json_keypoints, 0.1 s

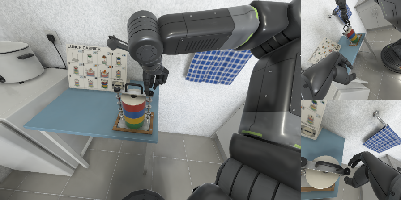R 421 -236 1040, 0 1 -100, 57 -82 -1, 36, tips 16 20 124, 24 71 125, 6 71 125, -10 40 65, -22 39 60. L 393 337 1102, 0 -1 -100, -25 97 -1, 5, tips 15 -32 124, 15 -62 126, 6 -43 74, -10 -40 66, -22 -39 59. Base. Head -31 35. Camera 143 -45 1281, 61 -43 -67, -52 -85 8
{"right": {"points": [421.8, -236.9, 1159.6, 405.4, -213.1, 1039.8, 437.3, -259.0, 1039.4], "thumb": [15.7, 20.3, 124.4], "index": [23.8, 71.0, 125.2], "middle": [5.9, 71.3, 125.0], "ring": [-9.5, 40.0, 65.5], "little": [-21.5, 39.1, 59.8]}, "left": {"points": [393.1, 338.2, 1222.4, 389.9, 349.5, 1102.3, 396.3, 324.9, 1102.5], "thumb": [15.4, -32.2, 124.4], "index": [15.3, -61.7, 125.8], "middle": [6.3, -43.4, 74.5], "ring": [-9.7, -40.2, 65.9], "little": [-21.5, -39.4, 59.5]}, "base": [0.0, 0.0, 0.000], "head": [-0.548, 0.604]}

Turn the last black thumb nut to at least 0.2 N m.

{"right": {"points": [421.6, -237.2, 1159.7, 396.1, -226.6, 1039.8, 446.3, -247.0, 1039.6], "thumb": [15.2, 22.1, 124.4], "index": [23.8, 71.3, 125.2], "middle": [5.9, 71.3, 124.5], "ring": [-9.6, 40.0, 65.1], "little": [-21.2, 39.1, 59.0]}, "left": {"points": [393.0, 338.4, 1222.0, 389.8, 349.9, 1101.9, 396.3, 325.2, 1102.1], "thumb": [15.2, -31.7, 124.5], "index": [15.3, -61.6, 125.8], "middle": [6.1, -43.5, 74.4], "ring": [-9.8, -40.2, 66.6], "little": [-21.2, -38.7, 59.7]}, "base": [0.1, -0.1, 0.000]}
